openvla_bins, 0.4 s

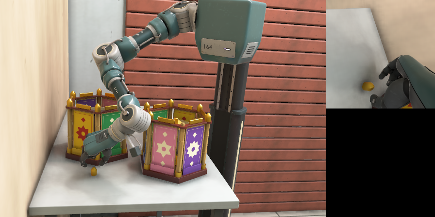R -224 177 1052, -26 68 68, -92 4 -38, 23, tips 15 21 124, 15 74 125, 6 43 74, -10 41 66, -21 39 60. Base. Camera 514, 7 -96 -28

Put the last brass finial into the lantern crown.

126 137 131 128 128 128 43 127 131 128 128 124 128 128 128 128 128 128 128 128 128 128 128 128 128
